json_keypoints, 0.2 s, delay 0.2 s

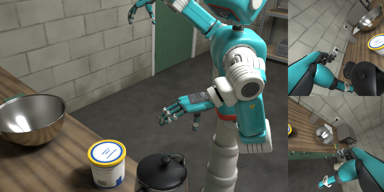R 338 -21 1329, 1 0 -100, 100 -4 1, 63, tips 10 -8 81, 14 69 82, 3 70 83, -8 70 80, -19 69 68. L 258 406 1222, 35 1 -93, -93 -4 -35, 63, tips 10 8 81, 14 -70 82, 3 -69 83, -8 -70 80, -18 -69 68. Camera 330 919 1585, 0 -87 -49, -100 0 -1
{"right": {"points": [336.3, -20.7, 1449.2, 296.1, -19.2, 1328.7, 379.4, -22.9, 1329.8], "thumb": [9.8, -7.6, 81.3], "index": [13.9, 69.4, 82.1], "middle": [2.6, 69.8, 82.7], "ring": [-8.3, 70.1, 80.3], "little": [-18.6, 68.6, 67.6]}, "left": {"points": [215.5, 403.9, 1334.6, 219.0, 404.2, 1207.6, 297.0, 407.2, 1237.2], "thumb": [9.5, 7.7, 80.9], "index": [13.7, -69.5, 81.9], "middle": [2.7, -69.3, 82.9], "ring": [-8.1, -70.2, 80.4], "little": [-18.5, -68.7, 67.6]}}

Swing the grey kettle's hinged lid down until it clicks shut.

{"done": true}
